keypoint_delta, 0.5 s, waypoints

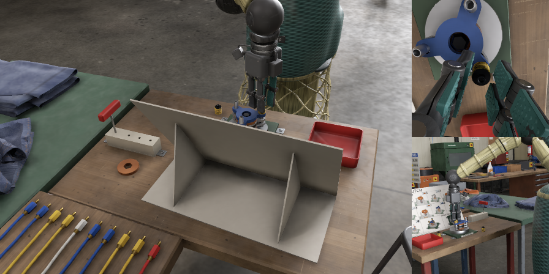R 115 543 828, 0 100 0, 75 0 66, 26. Camera 658, -4 62 78, 100 7 0

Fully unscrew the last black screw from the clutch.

R501500500519500517479500484
